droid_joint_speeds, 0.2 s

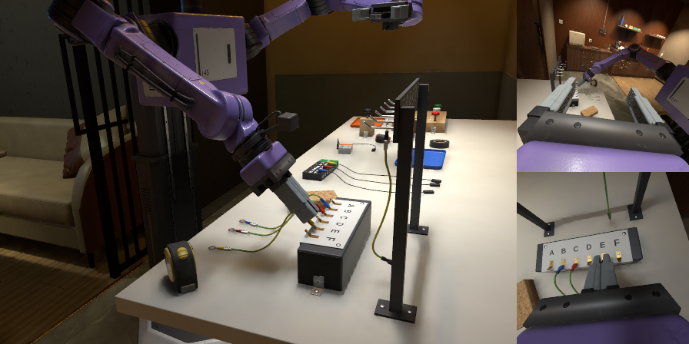R joints 123 62 24 89 109 17 -5, 623 -439 91, 64 15 -75, 17 -98 -6, 4. L joints 127 34 39 73 64 -94 106, 567 92 424, -17 -98 -7, -99 17 3, 94. Torso joints 759. Camera 897 -1022 354, -51 81 -29, 85 52 -4

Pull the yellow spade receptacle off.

[0.43, -0.89, -1.06, 0.23, -1.27, -0.77, 2.58, 1.00, 0.00, -0.04, 0.01, 0.00, 0.00, 0.04, -0.01, 0.00, -0.002]
